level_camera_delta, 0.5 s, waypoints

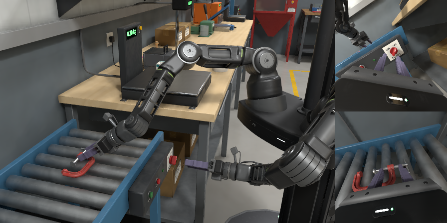R -319 627 1028, -80 57 21, 25 0 97, 50. L 88 691 1052, -91 7 40, 34 68 65, 32. Camera 1451, 0 40 92, 100 0 0

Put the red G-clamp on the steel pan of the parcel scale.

R493507502500500500460 L500500500
